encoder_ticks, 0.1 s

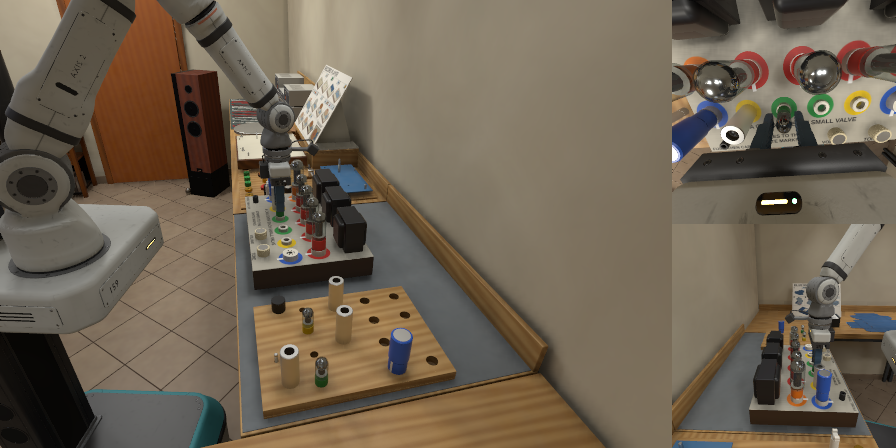R joints -35 29 116 0 35 20, 442 271 106, 0 0 -100, 26 -96 0, 30. Torso joints 507. Base. Camera 589 -606 532, 0 88 -48, 100 2 3
1646,2373,3370,2048,2451,2276,30,507,0,0,2048

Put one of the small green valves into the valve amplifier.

1646,2373,3370,2048,2451,2276,32,507,0,0,2048
